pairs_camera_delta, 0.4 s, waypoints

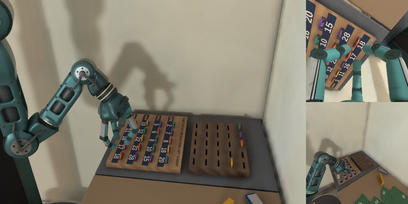R -106 119 917, 6 87 49, -98 -3 18, 31, tips 0 -25 152, 20 12 152, -20 12 152. Base. Camera 628, -4 -87 -49

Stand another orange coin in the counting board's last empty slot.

position x=+3 y=-6 z=-3 rotation rx=-0.1 ry=-0.1 rz=+0.1 grip=+1 thumb thumb_x=+0 thumb_y=+0 thumb_z=+0 index index_x=+1 index_y=+0 index_z=+0 middle middle_x=-1 middle_y=+0 middle_z=+0 | base forward=+0 left=+0 turn_left=+0.0
